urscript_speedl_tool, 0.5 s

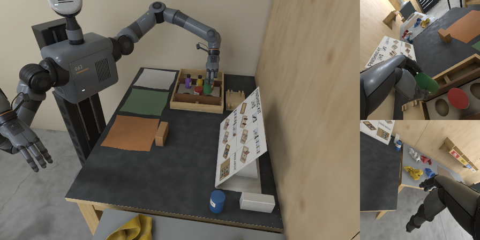R -482 612 545, 0 100 0, 78 0 -62, 96, tips 17 -13 122, 29 106 123, 6 107 125, -18 107 121. L 171 678 1166, 0 100 -1, 6 1 100, 45, tips 17 -14 124, 26 -76 124, 6 -76 125, -13 -42 56. Base. Camera 1679, 1 64 77, 100 -1 0

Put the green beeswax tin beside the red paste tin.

speedl(in_tool([0.000, 0.000, 0.000, 0.00, 0.00, 0.00]), a=5) # right
rq_move(0) # right
set_thumb([0.000, 0.000, 0.000]) # right
set_index([0.000, 0.000, 0.000]) # right
set_middle([0.000, 0.000, 0.000]) # right
set_ring([0.000, 0.000, 0.000]) # right
speedl(in_tool([-0.033, 0.090, 0.051, 0.00, 0.00, 0.00]), a=5) # left
rq_move(175) # left
set_thumb([0.000, 0.000, 0.000]) # left
set_index([0.000, 0.000, 0.000]) # left
set_middle([0.000, 0.000, 0.000]) # left
set_ring([0.000, 0.000, 0.000]) # left
set_base([0.000, 0.000, 0.000])
